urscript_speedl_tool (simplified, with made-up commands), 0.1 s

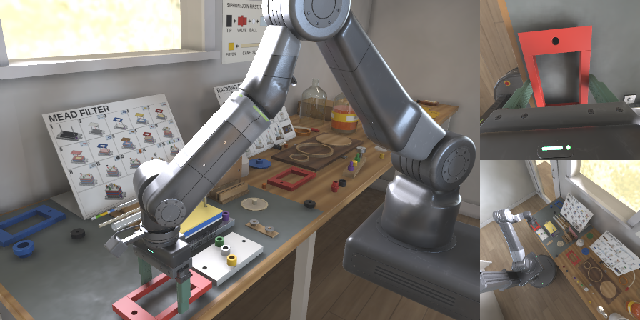R -131 494 572, 0 100 0, -78 0 63, 95. Base. Camera 522, 1 36 93, 100 -3 0

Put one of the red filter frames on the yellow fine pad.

speedl(in_tool([-0.050, 0.042, -0.229, 0.00, 0.00, 0.00]), a=5)
rq_move(65)
set_base([0.000, 0.000, 0.00])
